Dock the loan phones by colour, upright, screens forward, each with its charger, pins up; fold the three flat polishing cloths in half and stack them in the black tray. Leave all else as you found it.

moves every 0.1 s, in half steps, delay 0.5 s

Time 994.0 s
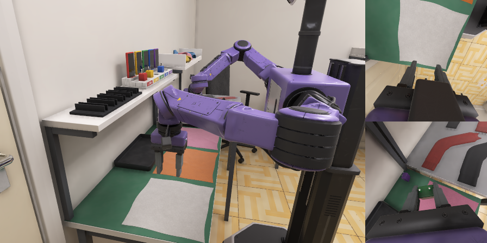C521 R504587552471571564591500542035e580515566 L490596390499600500598501479048e547537329

R478386455500454500500
R476388455500454500500
R470394454500456502500
R458404455500458502500
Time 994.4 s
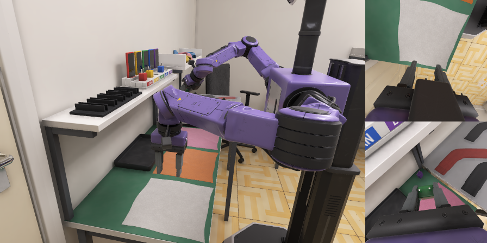C521 R500568545455571554577500564035e588511567 L490596390499600500598501479048e547537329

R443418457500460502500
R422436459500464500500
R408452460500466500500
R405466466500472502500
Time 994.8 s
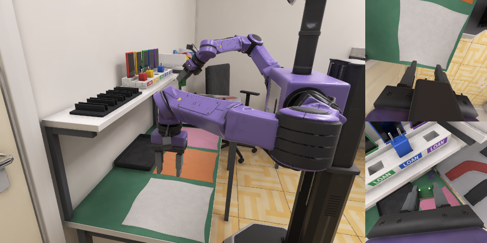C521 R496550537443571541558499582035e593508567 L490596390499600500598501479048e547537329

R411480473500476502500
R428492482500482502500
R443502491
R455512500500494502500
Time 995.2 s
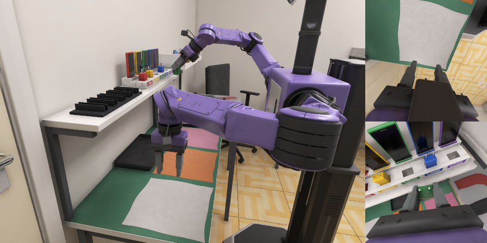C521 R488535529435571527537500593035e591506564 L490596390499600500598501479048e547537329

R465518504
R473518505
R479516504
R485512503
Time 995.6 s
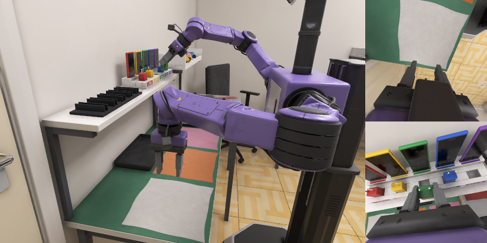C521 R473530524432571517523499597035e581505559 L490596390499600500598501479048e547537329

R489510502
hold
hold
hold
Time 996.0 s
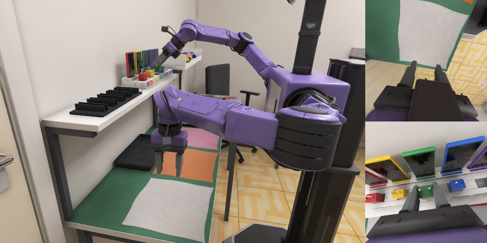C521 R466533524431571515520500598035e577506557 L490596390499600500598501479048e547537329

hold
hold
R500500502
R500502502
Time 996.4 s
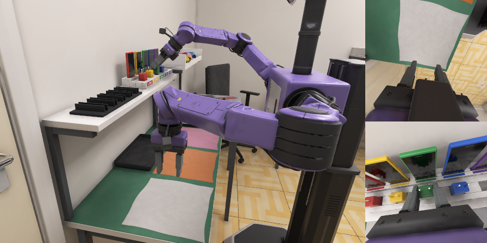C521 R464535525431571515521500598035e575507557 L490596390499600500598501479048e547537329

R498506502
R500510500
R500512500
R500514500
R500516500
R500520500
R500520500
R500516500
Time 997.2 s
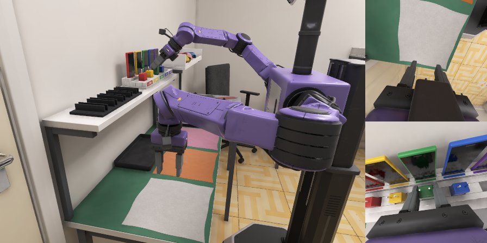C521 R464535525431571515521500598035e575507557 L490596390499600500598501479048e547537329

R500510500
hold
R502502500
hold
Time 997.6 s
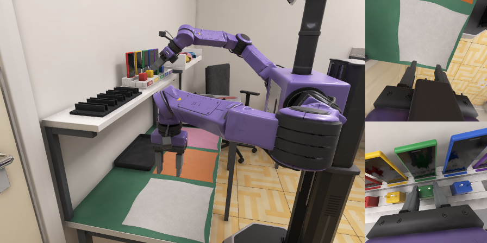C521 R464538525431571515521500598035e575508558 L490596390499600500598501479048e547537329

hold
hold
R500500500500500500513
hold
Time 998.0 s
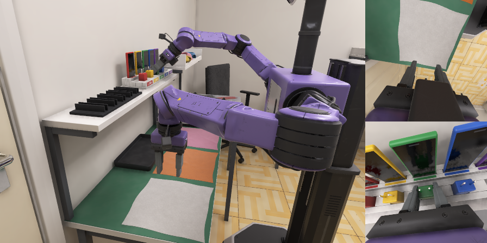C521 R464540525431571515521500598035e575509558 L490596390499600500598501479048e547537329

hold
hold
hold
hold
R504494499
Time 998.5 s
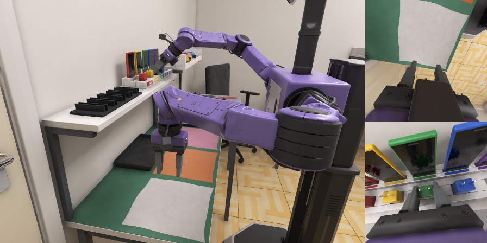C521 R464540525431571515521500598048e575509558 L490596390499600500598501479048e547537329

R511488498
R521478496
R532470494
R545468496
R559470499500500500503
R574484508500498500500
R587498514500496500500
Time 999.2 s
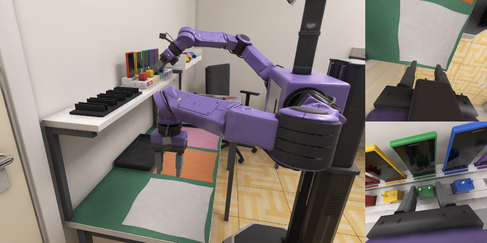C521 R465539525431571515521500598048e575509558 L490596390499600500598501479048e547537329

R595518526
R598534533498494498503
R588552541498494498500
R572566548498492498500
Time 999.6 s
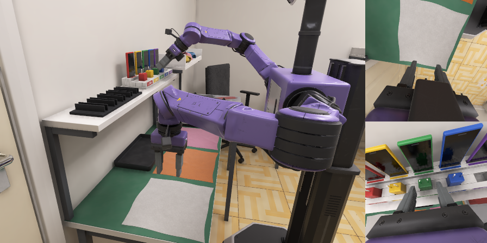C521 R472534524430570515521500598051e580507560 L490596390499600500598501479048e547537329

R551582554500492498500
R532594559500492498500
R519602563500494498500
R514606564500494498500
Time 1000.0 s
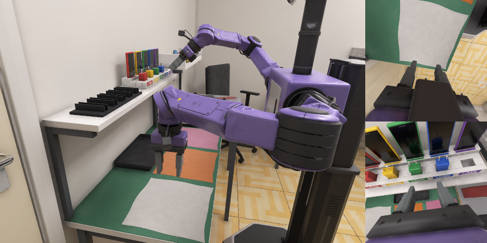C521 R488537528430570513518500598054e592511569 L490596390499600500598501479048e547537329

R512606565500494500500
R512606565500492500500
R510606565500492500500
R510606565500492500500
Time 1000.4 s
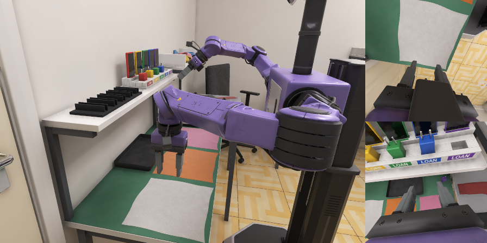C521 R496551538430570509513500599054e603523577 L490596390499600500598501479048e547537329

R510606565500494500500
R510604565500494500500
R509602563500494500500
R503600560500492500500
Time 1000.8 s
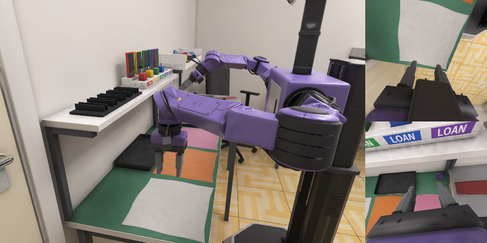C521 R498568548429571506509500600054e611537581 L490596390499600500598501479048e547537329

R488590551
R474580540500496500500
R454566526
R440556517500498500500
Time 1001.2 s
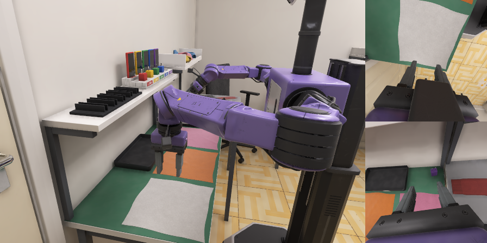C521 R499586559429571503505500600054e618548582 L490596390499600500598501479048e547537329

R429548511
R425544508500498500500
R424542506
R424542504
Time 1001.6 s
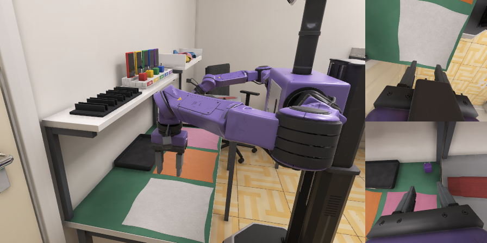C521 R497601567429571501502500600054e619550582 L490596391499600500598501479048e547537329

R428538503
R437532500
R451524499
R464516499
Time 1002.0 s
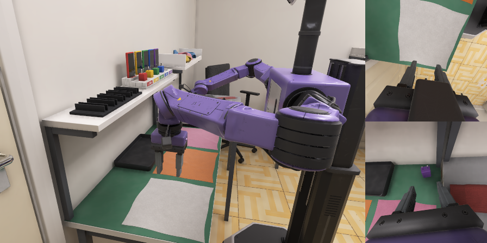C521 R486610570430571500500500600054e604540581 L490596390499600500598501479048e547537329

R480508498500498500500
hold
R496500499
hold
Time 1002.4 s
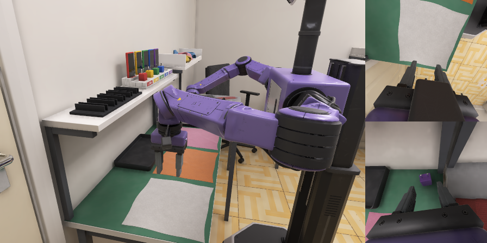C521 R475616571430571500500500600054e589538578 L490596390499600500598501479048e547537329

hold
hold
R498502500
R496506501500500500497
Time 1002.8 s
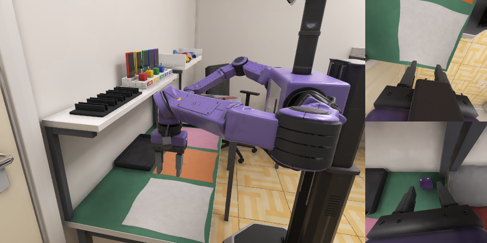C521 R471618570430571499499500600054e583538576 L490596390499600500598501479048e547537329

R488512500
R482518501
R476522499500500502500
R474528499500502502497
R473528501
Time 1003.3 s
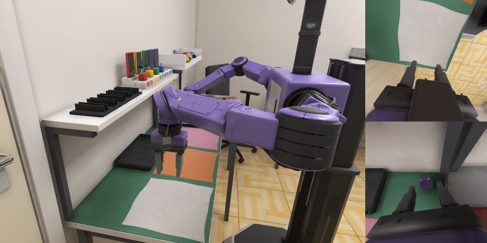C521 R471618570430571499499500600053e583538575 L490596390499600500598501479048e547537329

R475526501
R482518501
R486512501
hold
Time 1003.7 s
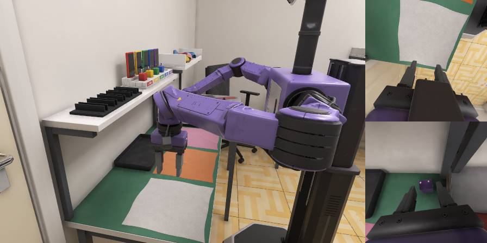C521 R468621570430571499499500600048e580539574 L490596390499600500598501479048e547537329

R496502501502500500500
hold
hold
hold
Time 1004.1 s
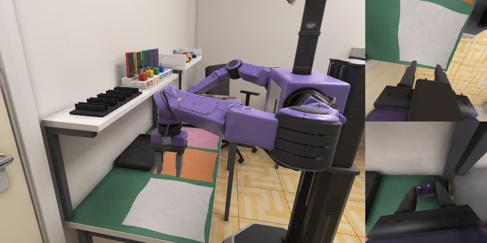C521 R464625570429571500500501600048e575542572 L490596390499600500598501479048e547537329

hold
R502500500500500500460
R502500500500500500460
R500500500500500500463
